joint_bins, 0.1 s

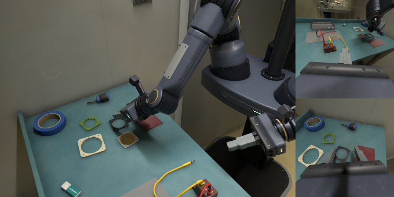R joints -37 67 -39 90 133 -55 129, 530 -268 66, 11 -80 -59, -99 -16 4, 62. L joints 15 40 1 142 138 59 -17, 428 104 104, 74 -57 -36, -59 -81 7, 0. Torso joints 502. Camera 896 296 633, -51 -60 -61, -74 67 -3

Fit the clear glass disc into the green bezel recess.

134 128 125 130 133 132 125 144 128 128 128 128 128 128 128 0 128
